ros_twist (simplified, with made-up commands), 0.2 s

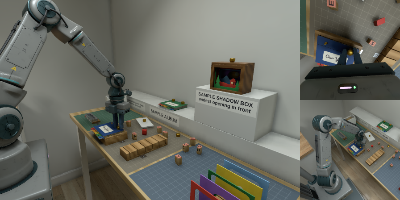R 480 165 63, 1 1 -100, 51 -86 0, 20. Base. Camera 197 -605 408, 50 83 -26, 86 -52 -2

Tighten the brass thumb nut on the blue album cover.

twist: {linear: {x: -0.002, y: 0.001, z: -0.004}, angular: {x: -0.03, y: 0.00, z: -0.13}}
gripper: {position: 0.000}
cmd_vel: {linear: {x: 0.000, y: 0.000}, angular: {z: 0.00}}
